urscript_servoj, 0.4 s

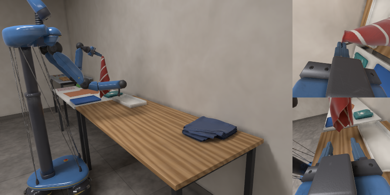R joints 21 27 63 74 -110 -95, 566 -186 247, 1 97 -26, 100 -1 0, 55. L joints -18 31 138 -8 -106 -88, 578 86 555, 88 -14 -46, -45 8 -89, 2. Torso joints 781. Base. Camera -268 -2030 628, 53 81 -24, 83 -56 -5
servoj([0.3657, 0.4800, 1.0972, 1.2934, -1.9168, -1.6611]) # right
rq_move(105) # right
servoj([-0.3108, 0.5455, 2.4001, -0.1362, -1.8557, -1.5425]) # left
rq_move(250) # left
set_torso([0.781])
set_base([0.000, 0.000, 0.0000])

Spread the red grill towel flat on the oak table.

servoj([0.3627, 0.4792, 1.1042, 1.2960, -1.9158, -1.6543]) # right
servoj([-0.1567, 0.5229, 2.4047, 0.2238, -1.8326, -1.6228]) # left
rq_move(255) # left
